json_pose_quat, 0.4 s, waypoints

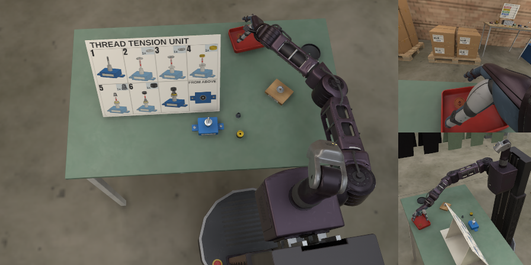R 736 -16 59, 25 50 -83, 90 -44 1, 81, tips 13 -10 103, 20 88 105, 5 89 106, -8 34 56, -18 32 50. Base. Camera -66 281 1278, 33 -6 -94, -15 -99 0
{"arm": {"position": [0.736, -0.016, 0.059], "rotation": [0.153, -0.810, -0.507, -0.252], "gripper": 0.081, "thumb": [0.013, -0.010, 0.103], "index": [0.020, 0.088, 0.105], "middle": [0.005, 0.089, 0.106], "ring": [-0.008, 0.034, 0.056], "little": [-0.018, 0.032, 0.050]}, "base": [0.000, 0.000, 0.000]}

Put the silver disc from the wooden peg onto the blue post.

{"arm": {"position": [0.694, -0.032, 0.062], "rotation": [0.146, -0.773, -0.586, -0.195], "gripper": 0.048, "thumb": [0.013, 0.012, 0.104], "index": [0.020, 0.070, 0.105], "middle": [0.005, 0.069, 0.105], "ring": [-0.008, 0.034, 0.055], "little": [-0.018, 0.032, 0.051]}}
